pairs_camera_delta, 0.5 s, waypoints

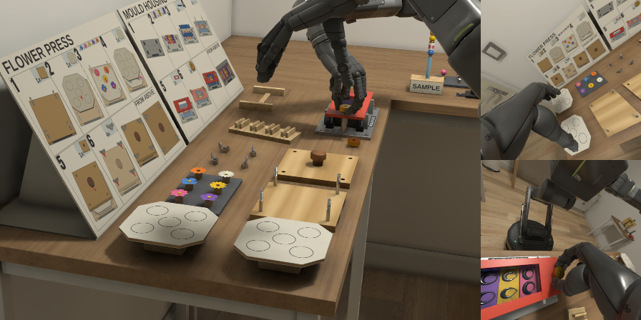R 223 -115 1601, -3 93 37, 63 30 -72, 19, tips 15 30 124, 24 64 125, 6 64 125, -10 40 65, -21 39 59. L 96 -122 1085, -3 93 37, 97 12 -23, 96, tips 15 12 123, 21 -106 124, 4 -106 125, -13 -107 122, -28 -104 102. Base. Camera 1340, 3 -93 -37

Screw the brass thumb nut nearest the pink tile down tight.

R: position x=+2 y=+0 z=+1 rotation rx=-1.9 ry=+60.3 rz=+24.1 grip=-16 thumb thumb_x=+2 thumb_y=+19 thumb_z=-7 index index_x=-2 index_y=-9 index_z=-3 middle middle_x=-1 middle_y=-10 middle_z=-4 ring ring_x=+0 ring_y=+0 ring_z=-6 little little_x=+0 little_y=+0 little_z=-5 | L: position x=+1 y=-1 z=+1 rotation rx=+0.0 ry=+0.0 rz=+0.1 | base forward=+0 left=+1 turn_left=+0.0
